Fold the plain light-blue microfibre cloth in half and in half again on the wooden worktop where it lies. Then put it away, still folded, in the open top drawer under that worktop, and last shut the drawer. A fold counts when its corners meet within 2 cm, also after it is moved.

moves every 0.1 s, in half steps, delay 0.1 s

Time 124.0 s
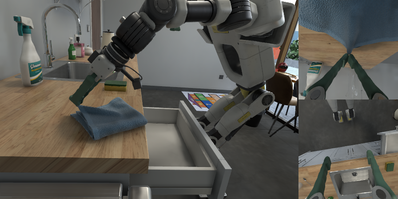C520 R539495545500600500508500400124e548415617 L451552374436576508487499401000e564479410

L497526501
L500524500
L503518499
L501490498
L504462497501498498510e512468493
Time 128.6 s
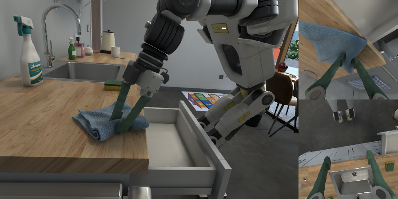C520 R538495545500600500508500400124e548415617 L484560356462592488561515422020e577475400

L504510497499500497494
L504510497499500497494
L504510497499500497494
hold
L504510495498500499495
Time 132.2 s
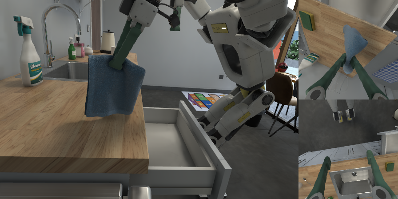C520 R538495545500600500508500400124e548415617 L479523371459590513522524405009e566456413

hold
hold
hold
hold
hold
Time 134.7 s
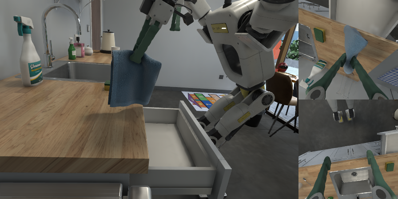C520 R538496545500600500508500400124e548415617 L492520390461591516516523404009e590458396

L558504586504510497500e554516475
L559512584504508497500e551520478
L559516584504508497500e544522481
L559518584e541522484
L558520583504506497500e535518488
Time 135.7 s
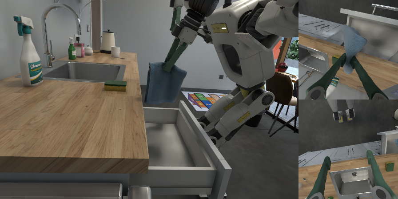C520 R538495545500600500508500400124e548415617 L519535429464591519508524403009e613469386

L505600509502502501500
L503586504
L500566500
L501540498
hold
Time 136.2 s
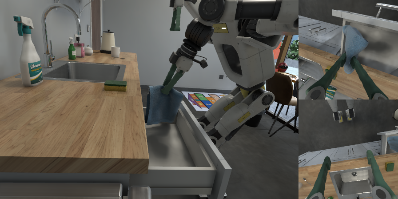C520 R538495545500600500508500400124e548415617 L520558431465591520508525403009e614476386

hold
hold
hold
hold
L501522489
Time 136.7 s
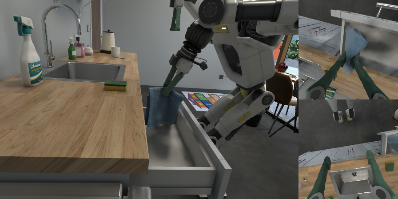C520 R538495545500600500508500400124e548415617 L520558431464591520508525403009e614476386

L501544476
L501550465e511508496
L503544457e515504496
L503534448504500502500
L504528442506500501500
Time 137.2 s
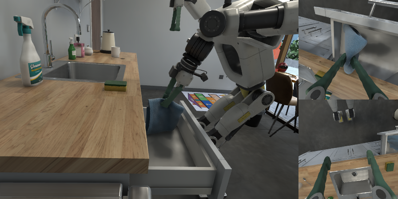C520 R538496545500600500508500400124e548415617 L521569423464591521507525404009e616478385

L503524439506502501500
L503524439504502500500
L504526442504500500500
L503528444507500499500
L503530444507502499500
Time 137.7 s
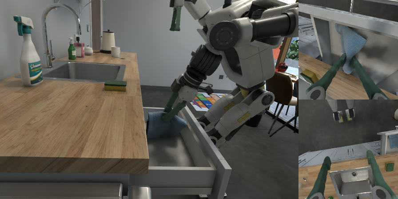C520 R538495545500600500508500400124e548415617 L522576406465590526507531405009e619480385

L503532444506502496500
L504536446505502494500
L503538448506502492500
L502538450505504489500e441502512
L502538450504506487500e425504517
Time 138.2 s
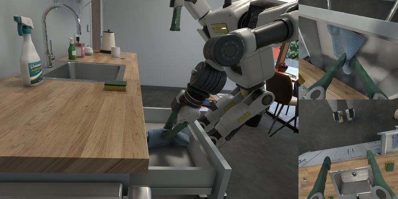C520 R538495545500600500508500400124e548415617 L523586391470589533507537407009e612482386

L502538454503508484500e414506527
L504538460503508479500e397512539
L501532461501508479500e392520550
L501528465501508480500
L500518473501506485500
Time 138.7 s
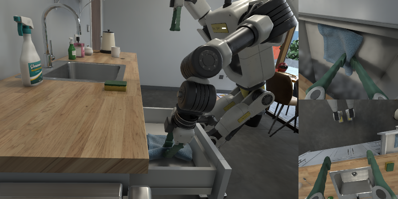C520 R538496545500600500508500400124e548415617 L523595380488592538507539408009e587485394

hold
L499502497
hold
hold
L502498496500500500525
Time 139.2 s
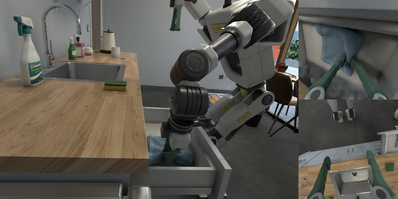C520 R538495545500600500508500400124e548415617 L523597377493592538507539408009e576490401

L502496492
L502492487e486514511
L502490487
L501488485
L502482483
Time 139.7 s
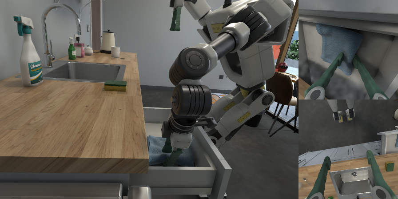C520 R538495545500600500508500400124e548415617 L524595375493592538507539408034e575492402

L502472483
L501458485
L503442490495498502500
L504430500488498501500
L505432518486500502500
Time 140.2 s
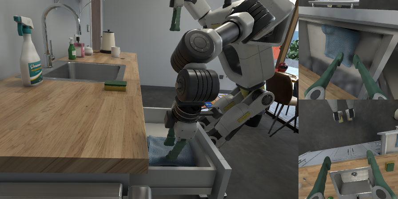C520 R538496545500600500508500400124e548415617 L524584371492593536508536407034e576486401

L502440532487500500500e570454461
L500446538488500501500e565472467
L498452550488500501500e561476474
L494456564488500503500
L495462566488498503500
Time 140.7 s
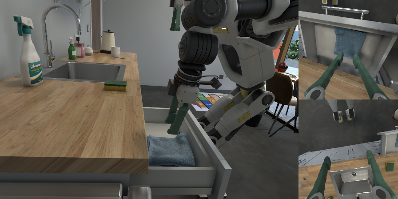C520 R538495545500600500508500400124e548415617 L524568381490597523507524403034e594473391

L495466560490498502500
L494474544495500502500
L499490520
hold
hold
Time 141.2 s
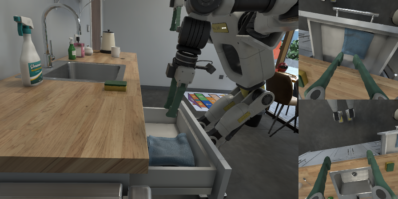C520 R538496545500600500508500400124e548415617 L523562392488598516508517402034e602471389

hold
L495502506500512504503
L489506513497524510506
L489508514496528513500
L487506514497530516503
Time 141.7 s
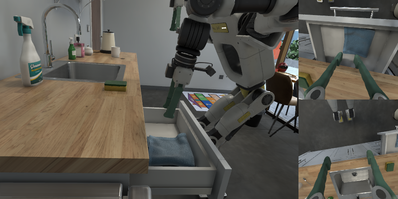C520 R538495545500600500508500400124e548415617 L521563394486598517496516401040e603471389

L487506514497532516500
L488506516497532516504
L488508516495532515500
L487510514495532515500
L486520515497532516500
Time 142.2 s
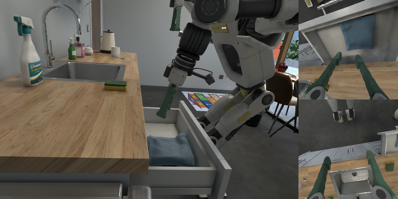C520 R538495545500600500508500400124e548415617 L518565398477596518464509407047e607473387

L486534515499532515500e505506498
L485550517501532516500
L481560517501530516500
L481570515501522512500
L482568514501514507500
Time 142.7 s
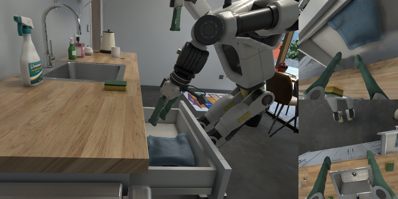C520 R538495545500600500508500400124e548415617 L513577403470592525438502421047e606477387

L489558510
L492546507499502502500
L496534505
L497526501
L498524499
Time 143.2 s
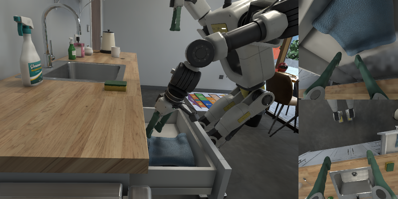C520 R538495545500600500508500400124e548415617 L511591405470591527434501424047e600481389

L500522500
L500514500
L501504498500500500460e499496502
L500500500500500500460e497496501
L500502500500500500460e497496501
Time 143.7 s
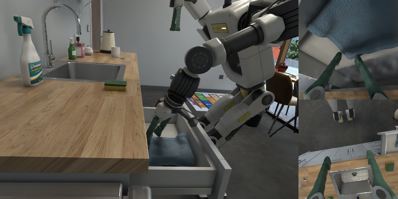C520 R538495545500600500508500400124e548415617 L511594404469591527435500424044e599483390

L500504500500500500490
L500502500500500500490
L502502501500500500492
L500502500500500500490
L500502500500500500491
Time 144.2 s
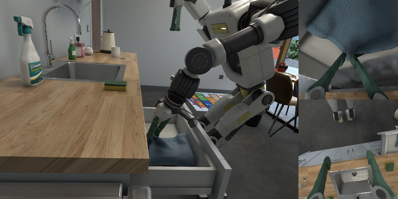C520 R538495545500600500508500400124e548415617 L511595405469591527435500424012e598482390

L500502500500500500495
L500500500
hold
hold
hold
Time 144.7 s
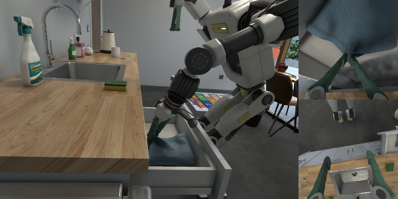C520 R538495545500600500508500400124e548415617 L511595405469591527435500424004e598482390

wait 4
L498492499
L496486498499498502500
L492486498496494503500
L485492499496490505500
L479498501497490507500
L479504501497492505500
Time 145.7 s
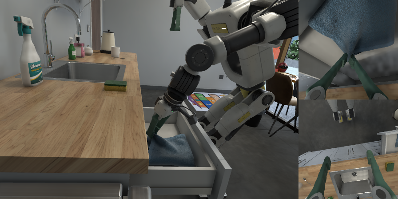C520 R538495545500600500508500400124e548415617 L509592404466591524438498422004e599482389

L487508500498496504500
L496508500499498502520
hold
hold
L499496502
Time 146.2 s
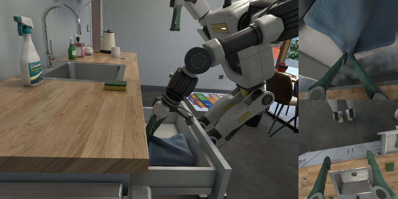C520 R538495545500600500508500400124e548415617 L506594404463590521441495419008e599483389

L500494504
L499492506
L500486504
L501478503
L502470501500500500506
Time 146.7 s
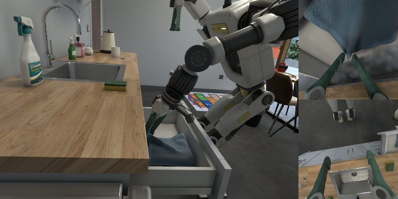C520 R538495545500600500508500400124e548415617 L506592405463590521441495419024e600482389

L508462497
L518456491501498498516
L528458484502494492500
L531460482501490489511
L528466483503490490500
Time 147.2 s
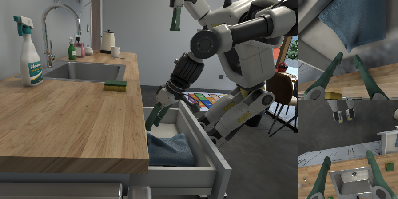C520 R538495545500600500508500400124e548415617 L510582404464591521443496418040e605479387

L522478486502492492500
L512490493
L503496499501498498500
hold
hold
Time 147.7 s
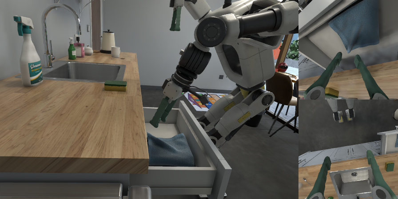C520 R538495545500600500508500400124e548415617 L514576401468593520448500415045e609478387

L494524499500512500485e480494506
L490546497498524499476e459498511
L488550497498524499500
L491546500500518500500
L494538499500510500500
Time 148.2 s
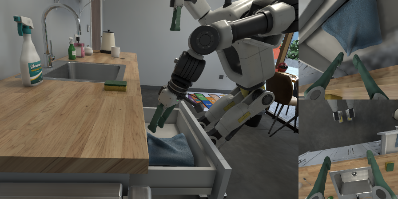C520 R538495545500600500508500400124e548415617 L513584401471593523437500422027e602478388

L497532501
L499528502
L497528501499500502500
L497528501
L497524501
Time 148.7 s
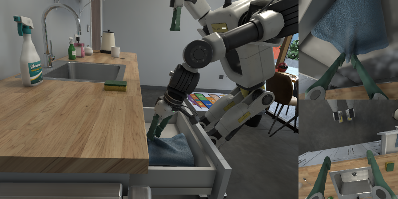C520 R538495545500600500508500400124e548415617 L511593401472593525434500425020e597482390

L500512500
L500504500500500500514
hold
hold
hold
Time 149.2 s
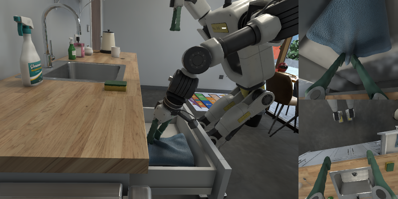C520 R538495545500600500508500400124e548415617 L511596401472593525434500425021e596483390

L500500500
hold
L500500500500500500512
hold
hold
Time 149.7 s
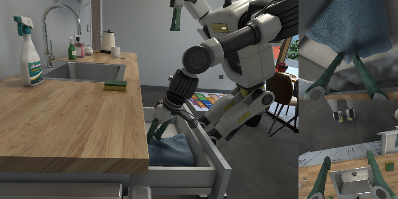C520 R538495545500600500508500400124e548415617 L511596401472593525434500425041e596483390

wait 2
L500500500
L500496500
L500482500
L497470501500500500490
L491464509500496504490
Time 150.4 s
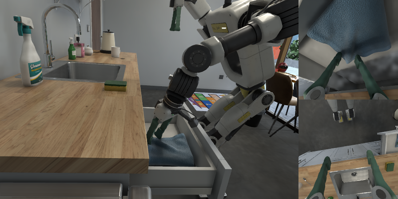C520 R538496545500600500508500400124e548415617 L511594401472593524434500425046e597482390

L483464516502492510460
L480480519503494508461
L478496518502496505500
L485514513
L496526505499498502500e492502503
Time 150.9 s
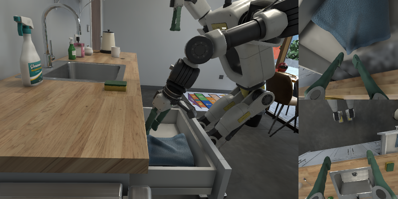C520 R538495545500600500508500400124e548415617 L507587405466591524437497422026e600481389

L500530500
L500528500
L500528500
L500520500
L503494499
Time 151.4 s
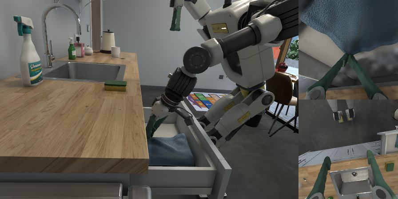C520 R538495545500600500508500400124e548415617 L506595405465591523438496422000e597483390

L504466497500500500510
L512444494499494497500
L519434489498488495530
L530436483500482491500
L534444481499480488522
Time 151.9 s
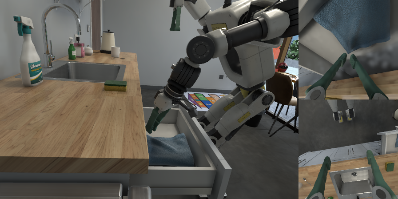C520 R538495545500600500508500400124e548415617 L509585404466591521441497419018e603480388

L530454483498482490500
L522468486499486493500
L512484493500492496500
hold
hold
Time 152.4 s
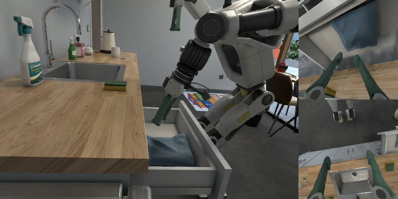C520 R538495545500600500508500400124e548415617 L516574400469594516454499411040e610478386

hold
hold
L506488505498490495497
L513476511496482489500e492482503
L515470516497476488500
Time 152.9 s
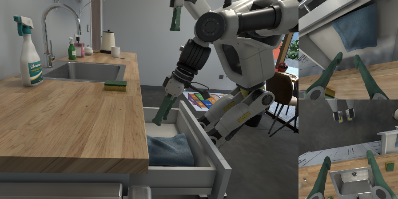C520 R538495545500600500508500400124e548415617 L516574400470594514456500410040e609477387

L515468516495472487500
L518468513496472485500
L518466513496474485497
L514472511496478489500
L509482509497484492500
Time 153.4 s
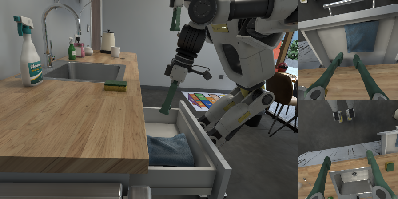C520 R538496545500600500508500400124e548415617 L521565404480598505479501402034e605472388

L505490504498492495500
hold
L500500500
hold
L504502500502500501497
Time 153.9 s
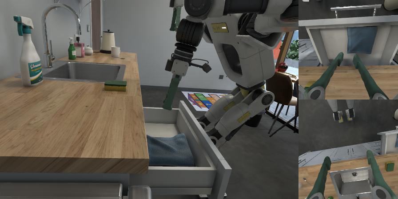C520 R538495545500600500508500400124e548415617 L522562405483599502487499401034e603471388

L529502500502496505500
L555504500501492512494
L580504499501490516500
L593504501500488518497
L597508502502486519500e646556497
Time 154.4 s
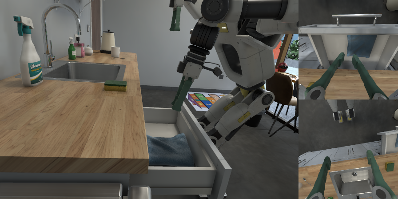C520 R538496545500600500508500400124e548415617 L533563406476597501492499400027e620476385

L598512503503486517500e649554510
L601520502501488516500e652546525
L601532502502490514500
L591550504501492512500
L575568505500494509500e605532549
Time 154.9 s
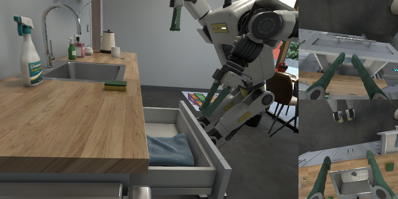C520 R538495545500600500508500400124e548415617 L560568406460592498504500400024e660489389

L549588504502496505500e569532538
L526602501e532534522
L503596499e495524502
L483580498e469516487
L468550498e448496475
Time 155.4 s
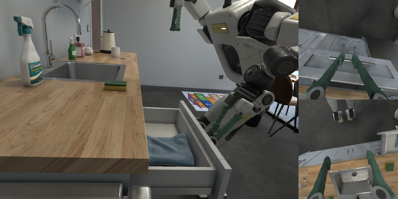C520 R538495545500600500508500400124e548415617 L571591407456590497507501400024e675497397

L457524497e433478468
L443508495e414464463
L427502494e395454460
L404498491498500504500e375452464
L393498493e372458471
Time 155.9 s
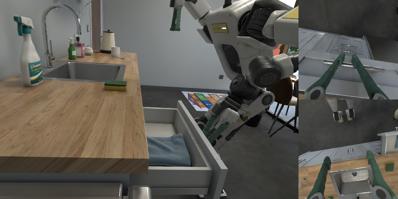C520 R539495545499600500508500400124e548415617 L559598406457590497508501400024e655491388

L392496494501500503500
L392496494501500503500
L394496493e401494503
L393494495498500504500
L396494494
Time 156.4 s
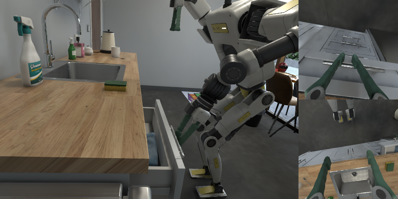C520 R538495545500600500508500400124e548415617 L532599404456590497508501400024e623484385

L396494494500500504500
L410494494
L431494496
L459494498
hold
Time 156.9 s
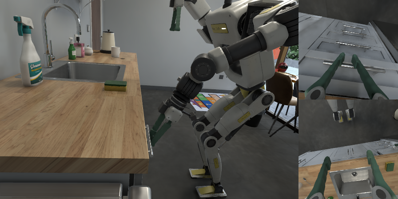C520 R538496545500600500508500400124e548415617 L508599402454589497507501400024e603485388

hold
hold
hold
hold
hold
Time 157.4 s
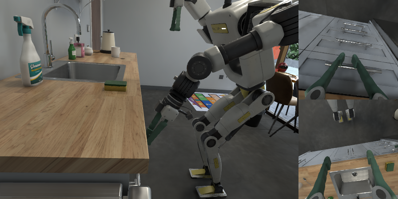C520 R538495545500600500508500400124e548415617 L505598402453588497508501400024e601485389

L503504499
hold
hold
hold
L498498499
L496496498
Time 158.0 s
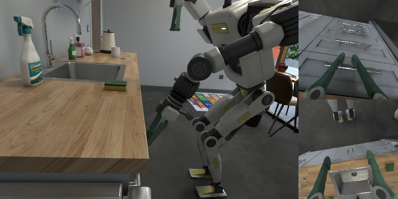C520 R538495545500600500508500400124e548415617 L506599402453588497508501400024e601486389

L492496498499500502500
L490498497
L489500499
L489500499e484496506
L489500499
